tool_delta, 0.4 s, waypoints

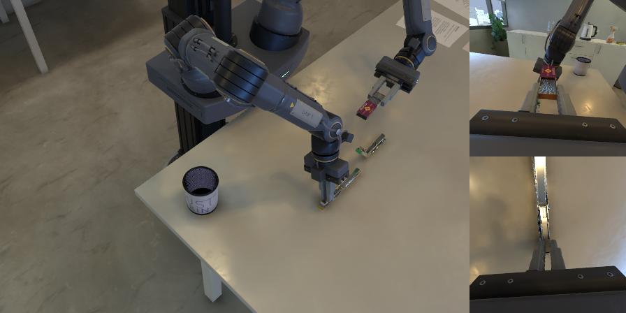R 250 1138 742, 14 94 -30, 70 -31 -64, 9. L 386 975 947, -63 18 -76, -77 0 64, 29. Base. Camera 1923, 0 79 61, 100 0 0

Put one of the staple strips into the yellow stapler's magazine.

R500499500513500500499 L500500500500500500494 B500500500
